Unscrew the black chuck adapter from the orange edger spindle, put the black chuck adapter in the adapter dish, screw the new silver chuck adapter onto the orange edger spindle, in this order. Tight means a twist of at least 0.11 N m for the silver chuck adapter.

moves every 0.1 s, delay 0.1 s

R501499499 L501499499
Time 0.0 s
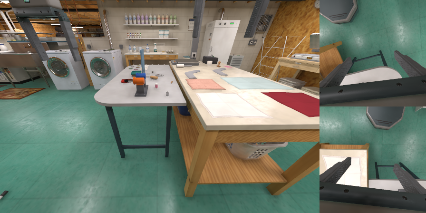C533 R542499337500600500401500511128e579462266 L405518360500600500401500511128e386479282

R501498498 L501497499
R501494498e499495502 L501493499e501495502
R501488498e500489502 L501487499e501488502
R501480499e500481502 L501480498e500481502
R501474499e500477503 L501474498e501476502
R501469499e498474504 L501468498e503473503
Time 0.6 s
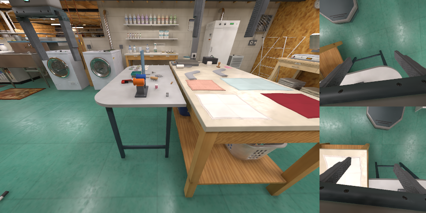C533 R542499337500600500401500511128e579462266 L405517360500600500401500511128e386479282

R501467499e497474504 L501466499e504471503
R501467499e497474503 L501466499e504471503
R501469498e499474503 L501469499e503472503
R501471498e499474503 L501470498e502473503
R502473498e500474502 L501473498e501474502
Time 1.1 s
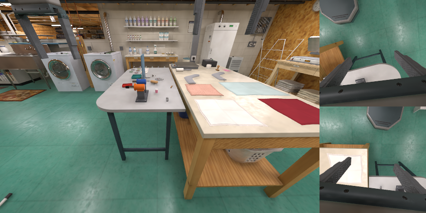C533 R542497337500600500401500511128e578462266 L405516360500600500401500511128e387479283

R502473499e499474502 L501472498e501474502
R501474499e500474502 L501473499e500474502
R501473499e500473502 L501472499e501473502
R501472498e500473502 L501472499e501473502
R501472498e500473502 L501472498e501473502
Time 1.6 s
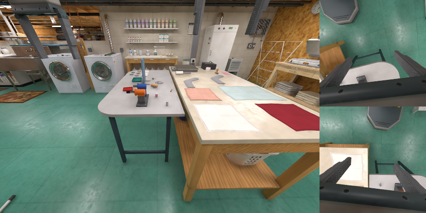C533 R542498337500600500401500511128e578462266 L405516360500600500401500511128e387479282

R501471498e499474503 L501470498e501473503
R501472498e499474503 L501471498e501473503
R501472499e499474503 L501472499e501474503
R501472499e499474503 L501472499e501473503
R501472499e500473503 L501472499e501473502
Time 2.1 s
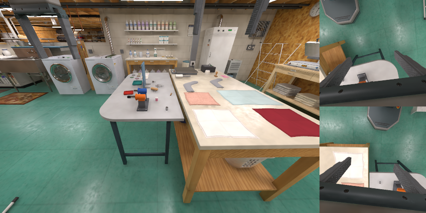C533 R542498337500600500401500511128e578462266 L405516360500600500401500511128e387479282

R502473498e501473502 L502472498e500473502
R502477498e502473501 L502476498e499474501
R502482498e502478501 L501482498e498479501
Re501486501 L501489499
L501494499
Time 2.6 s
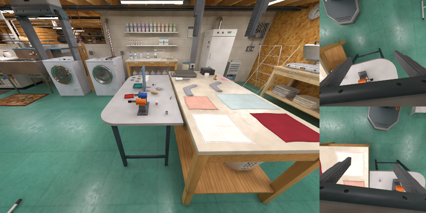C533 R542499337500600500401500511128e579461266 L405518360500600500401500511128e386479282

hold
hold
R501498498
hold
hold
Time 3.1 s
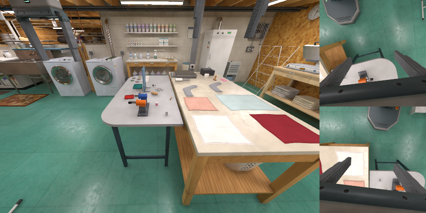C533 R542500337500600500401500511128e579462266 L405518360500600500401500511128e386479282

hold
hold
L500499498501499500500
L499499497501498500500
L498499496502497499500
L496499496502496499500
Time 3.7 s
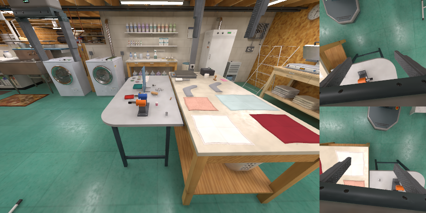C533 R542499337500600500401500511128e579462266 L405518360500600501400500509128e385479281

L495499496502496499500
L494499495503495498500
L494500494503494498500
L493500494504492497500e492500487
L492501493504491497500
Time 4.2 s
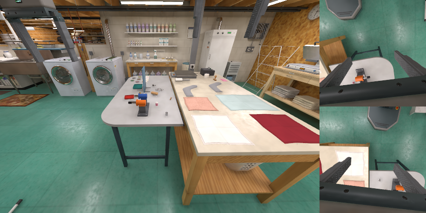C533 R542499337500600500401500511128e579462266 L402518359502600504400502502128e382480278

L491501492504490496500
L491502492504490496500
L491503492505489495500e486503482
L491504491505488495500e485504480
L491505490505487494500e483505478
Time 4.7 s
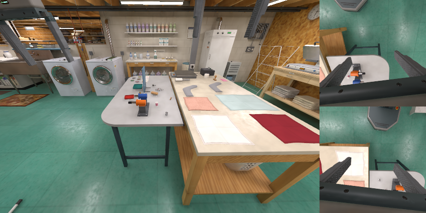C533 R542499337500600500401500511128e579462266 L398520356507599511401508488128e377481271

L492506490505487493500e482507478
L492507490505486492500e481509477
L493509490505486491500e480511476
L494510489505485490500e479514475
L496511489505485488500e478516474
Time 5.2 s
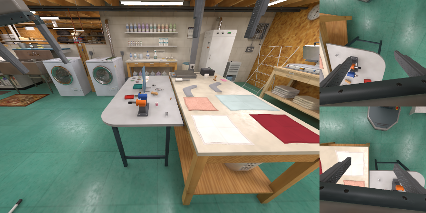C533 R542499337500600500401500511128e579462266 L394523353515597521407521470128e369484260

L498512489505485487500e478518474
L500513490504485486500e478520475
L503515491504485486500e478522476
L505516492505485486500e477524476
L507516495506487487500e477526477
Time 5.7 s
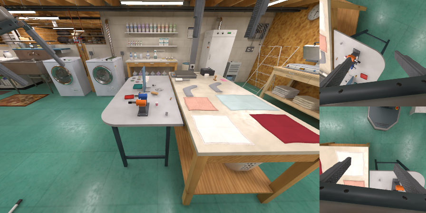C533 R542499337500600500401500511128e579462266 L394530349528590533423541451128e358493247

L507515499509489489500e478528478
L505513508515493494500e479529480
L500506518522499504500e483525483
L495495526528505514500
L492483530530510524500
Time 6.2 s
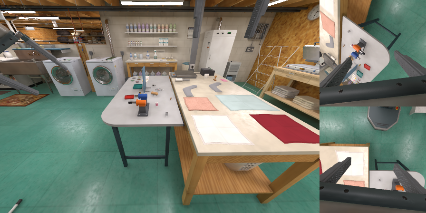C533 R542499337500600500401500511128e579462266 L395535352530580552430555455128e351502240

L490473531531513530500
L490464530531514535500
L492456528531515537500
L496450526531516540500e502498499
L502445523531517542500e501498500
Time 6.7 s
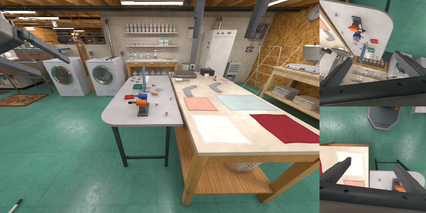C533 R542499337500600500401500511128e579462266 L390523365511560579405529491128e350504237

L508440519531517544500e501498500
L512437514531516545500
L515434508532516546500
L516432501533515547500e498505494
L512432494534514547500e494512490
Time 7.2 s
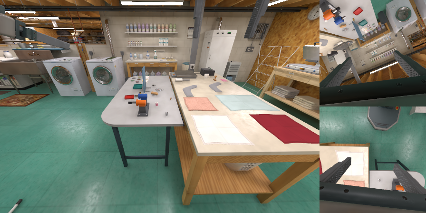C533 R542499337500600500401500511128e579462266 L394495373505521598411457514128e350503235

L502436487534512546500e489520487
L491445482533510541500e484531486
L480458481530507535500e481538487
L475471482526505528500e480543490
L474482484523504524500e481545495
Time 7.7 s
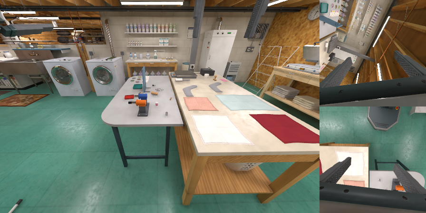C533 R542499337500600500401500511128e579462267 L390474367518483597451413494128e345514229

L477489485521503522500e482545499
L481494487520503522500e483546502
L487499488519503522500e485544506
L492502489519503522500
L498506490519503522500
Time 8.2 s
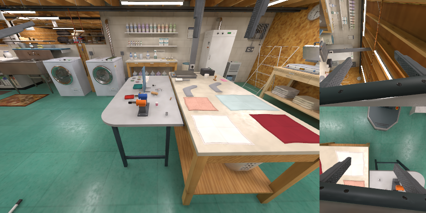C533 R543499337500600500401500511128e579462266 L383472362530466589477407472128e340528228

L503509492519503523500e491537515
L509512494519503523500e492536519
L516515496519504524500
L522517498520504524500
L529519500521505525500
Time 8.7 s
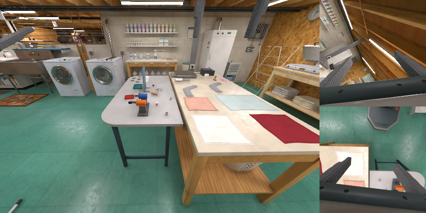C533 R543499337500600500401500511128e579462266 L385477360547456576505415447128e336543233

L536521502521506526500e498526538
L543523505522506527500e499524542
L551526507523507528500e503520548
L560528509524508529500e506515553
L568532510525510531500e511510559
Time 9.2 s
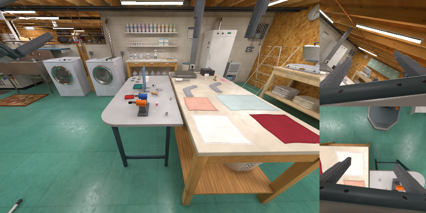C533 R543499337500600500401500511128e580462266 L401487362570457557528442423128e336553248

Re499499502 L574534510525511532500e513504563
L577536509526513533500e518498563
L578538508526513533500e521491563
L576540506525514532500e524487562
L572542505524514531500e526484558
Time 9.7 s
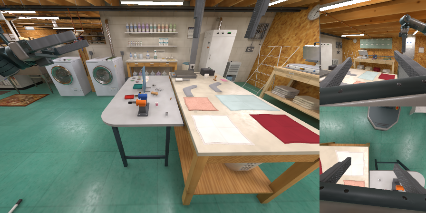C533 R543499337500600500401500511128e580462266 L431502367592478531529489405128e341555272

L567544503524515531500e528480554
L561545501524516531500e530478551
L556545500524516531500e531477547
L550545499524517530500e532476543
L543545499524517530500e534473541
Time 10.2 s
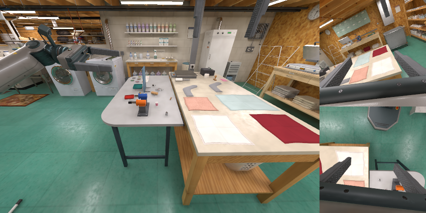C533 R542499337500600500401500511128e579462266 L459523369598518506500534406128e354545297

L536545499525519530500e534472536
L529543500525519529500e535472534
L522541500524520529500e535471530
L515538500524521529500e535469526
L509534502523522528500e535470523
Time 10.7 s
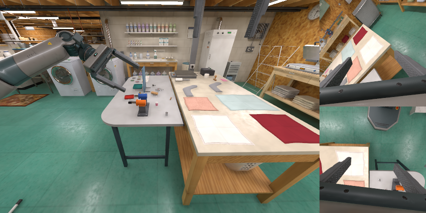C533 R542499337500600500401500511128e579462265 L470539369584553494461554425128e365537308

L504530503522522528500e535471521
L499526504520522527500e534472518
L495521504518522526500e532473515
L492516504515521524500e530475512
L490512505513519523500e529477511
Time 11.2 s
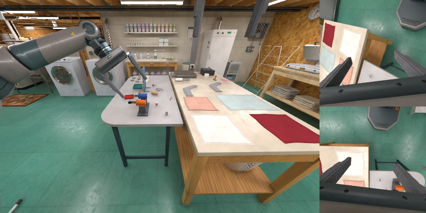C533 R542499337500600500401500511128e579462265 L470551371555583491422548460128e378525316

L488508505512518521500e527478509
L488505505510517520500e525480507
L487502505509516519500e524481506
L488500504508514518500e523482505
L488498504507512516500e521485505
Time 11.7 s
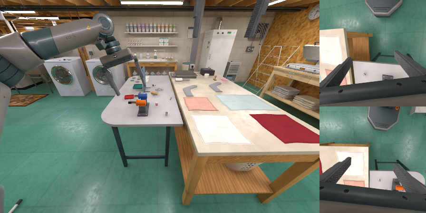C533 R542499337500600500401500511128e579462265 L465554373527596494404527489128e388516319

L489497503505511514500e519487504
L490496503504510513500e517488503
L492495503503509511500
L493495502503507510500
L494495501502506508500
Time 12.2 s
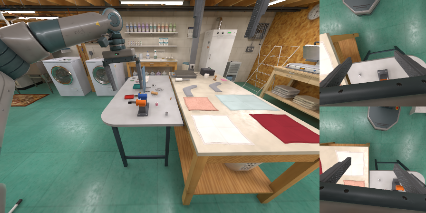C533 R542499337500600500401500511128e579462265 L460553375508600498400508505128e395510320

L495495500502504506500
L497496500501503505500
L498498499501502503500
L500499499
hold
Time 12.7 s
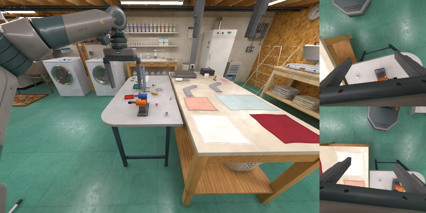C533 R542499337500600500401500511128e579462265 L458552376500600500401500510128e398508321

hold
hold
hold
L501498498
L501498497
hold
L501498498
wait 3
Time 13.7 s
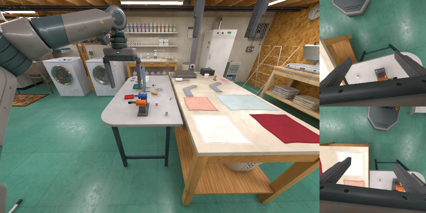C533 R542499337500600500401500511128e579462265 L458552376500600500401500511128e398507320

hold
B505503498
B513507495
B522512492
B530517489
B538522486
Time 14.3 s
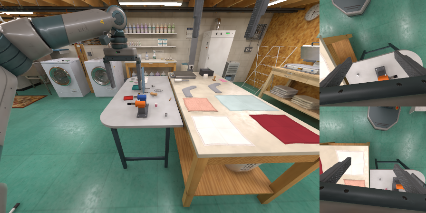C532 R542499337500600500401500511128e578462267 L458551376500600500401500511128e397508322

B545525483
B550527482
B553529481
B554530480
B555530479
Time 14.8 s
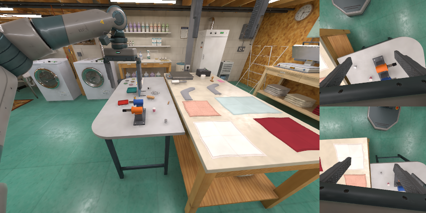C533 R542499337500600500401500511128e579462266 L458552376500600500401500511128e398507321

B553529480
B550528481
B545525483
B539521486
B531517489
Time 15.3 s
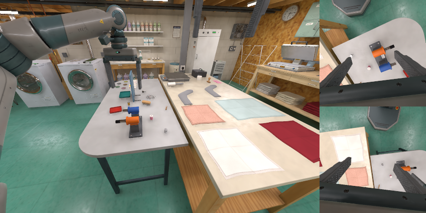C533 R542499337500600500401500511128e579461264 L458552375500600500401500511128e398507320

B523513491
B514508494
hold
hold
hold
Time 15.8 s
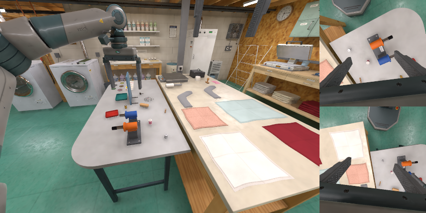C533 R542499336500600500401500511128e579461264 L459552375500600500401500511128e398507319

hold
hold
hold
hold
hold
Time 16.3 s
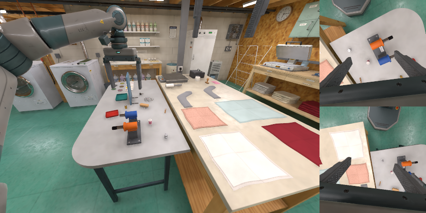C533 R542499337500600500401500511128e579462265 L458552376500600500401500511128e398507320

hold
hold
hold
hold
L506506500500500500460
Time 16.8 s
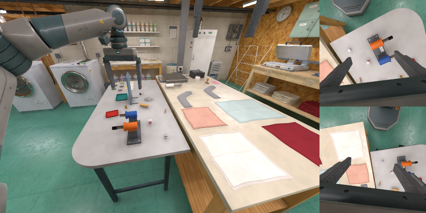C533 R542499337500600500401500511128e579462265 L458552376500600500401500511128e398507321

L514514500500500500460
L527529501500500500460
L538542503500500500460
L548553504500500500467
L552558505e533521524
